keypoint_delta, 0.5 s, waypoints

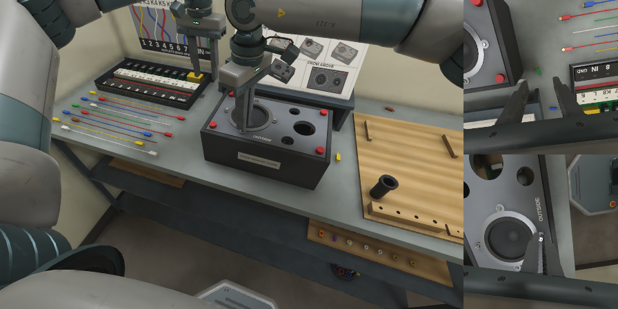R 30 358 407, 0 100 0, -61 -1 -79, 8. L -82 341 623, 0 100 0, -94 0 35, 50. Base. Camera 1321, 0 77 64, 100 0 0

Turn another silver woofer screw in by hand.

R499502500495500494504500506 L500500500 B500500500
